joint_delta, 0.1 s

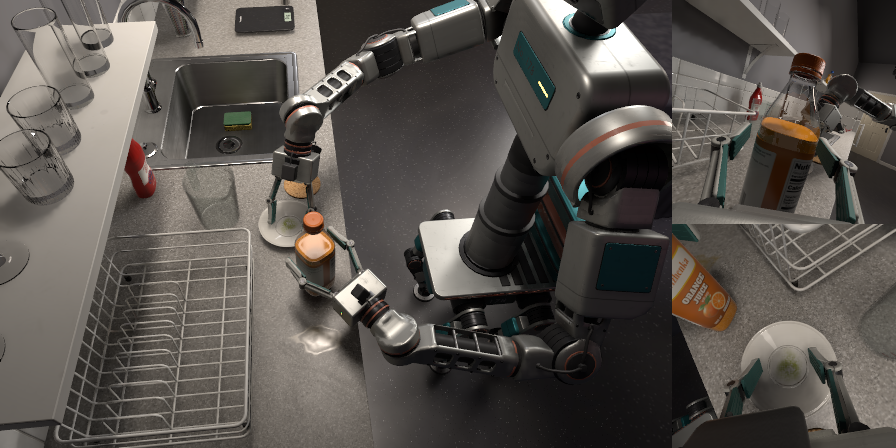R joints 71 0 -69 59 -135 83 142, 668 105 30, 19 43 -88, 92 -39 0, 79. L joints 10 38 -8 97 -67 49 -89, 617 255 123, 59 -80 9, -81 -59 7, 104. Torso joints 337. Camera 620 825 960, -6 -60 -80, -100 9 0

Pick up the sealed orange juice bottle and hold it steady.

R487498489548428500653501 L510532478509470491511500
